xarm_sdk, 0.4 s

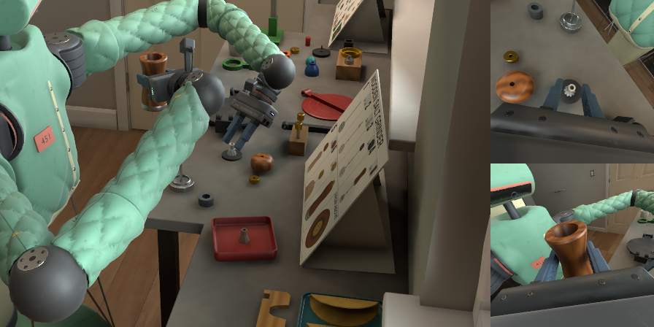R 418 -34 300, -68 70 -19, 72 70 0, 48. L 548 186 40, -42 -57 -71, -80 59 0, 34. Camera 902 -1561 1020, -16 85 -50, 98 19 2
right.set_servo_cartesian([418.3, -33.5, 299.9, 179.9, -78.8, 134.2])
right.set_gripper_position(374)
left.set_servo_cartesian([547.7, 186.2, 40.1, 179.8, -45.0, -126.3])
left.set_gripper_position(265)

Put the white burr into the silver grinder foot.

right.set_servo_cartesian([418.5, -33.4, 300.5, 179.3, -78.9, 134.8])
right.set_gripper_position(291)
left.set_servo_cartesian([545.9, 183.5, 38.0, 179.9, -45.1, -126.3])
left.set_gripper_position(71)
